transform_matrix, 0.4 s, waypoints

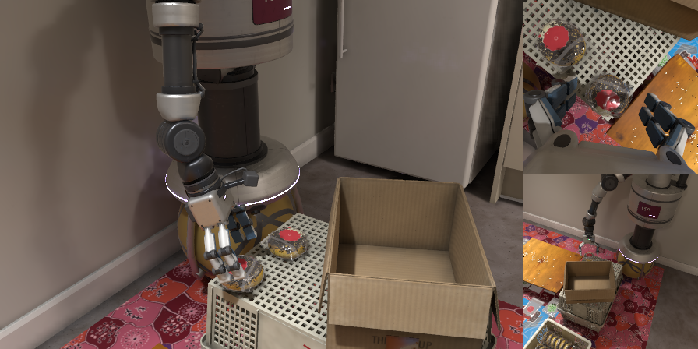R 311 -342 388, 31 16 -94, 48 -87 0, 116. Camera 839 -928 964, -55 70 -45, 80 60 -4
matrix: 0.820 0.484 0.306 0.311 0.456 -0.875 0.164 -0.342 0.347 0.005 -0.938 0.388; gripper: 0.116

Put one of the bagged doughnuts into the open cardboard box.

matrix: 0.842 0.438 0.314 0.316 0.410 -0.899 0.153 -0.340 0.349 0.000 -0.937 0.371
